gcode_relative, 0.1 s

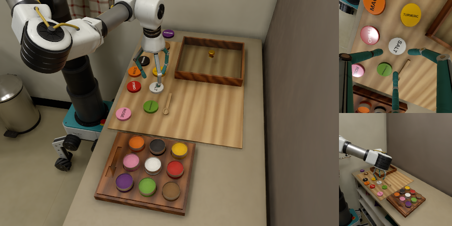R 439 -160 92, 1 -1 -100, 100 -3 1, 70, tips 0 -42 199, 35 21 199, -36 21 199. Base. Camera 650 -950 870, -12 62 -78, 98 19 -1

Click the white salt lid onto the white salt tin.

G91 G1 X-0.2 Y3.4 Z-10.5 A0.2 B0.2 C-0.2 S70.2
